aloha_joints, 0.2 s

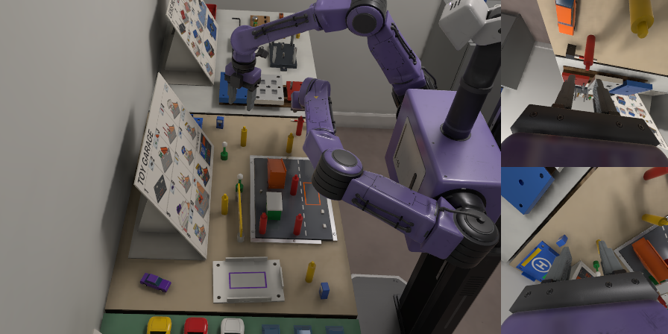R joints 147 -1 -15 90 30 -69 -60, 540 -340 123, 0 0 -100, -88 48 0, 52. L joints 100 -19 84 74 -69 -48 18, 351 -352 104, 2 -67 -74, 100 2 0, 36. Torso joints 633. Base. Camera 549 908 1058, -3 -72 -69, -100 -1 6
[1.744, -0.340, 1.461, 1.289, -1.212, -0.841, 0.311, 0.38, 2.574, -0.009, -0.270, 1.566, 0.516, -1.212, -1.054, 0.55, 0.633, 0.000, 0.000, 0.000]

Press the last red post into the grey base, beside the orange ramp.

[1.744, -0.340, 1.461, 1.289, -1.212, -0.841, 0.312, 0.38, 2.574, -0.009, -0.270, 1.566, 0.516, -1.212, -1.054, 0.55, 0.633, 0.000, 0.000, 0.000]
